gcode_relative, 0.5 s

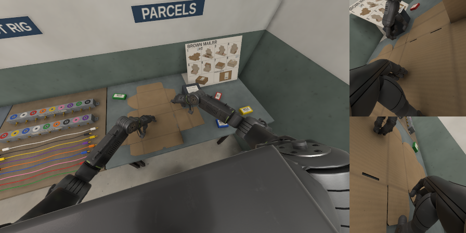R 578 -173 24, 30 -7 -95, 56 82 12, 27, tips 13 12 91, 13 66 91, 5 37 62, -8 34 55, -18 32 50. L 472 42 13, 3 -2 -100, -64 76 -3, 81, tips 13 10 103, 18 -89 104, 4 -89 105, -11 -90 102, -24 -88 86. Base. Head -16 58. Camera 116 -19 662, 50 -14 -85, -27 -96 0

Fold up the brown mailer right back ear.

T1 G91 G1 X8.9 Y-0.7 Z-20.5 A-0.7 B-0.8 C0.8 S26.6
T2 G91 G1 X-0.5 Y-0.1 Z0.3 A0.0 B0.0 C0.0 S71.8
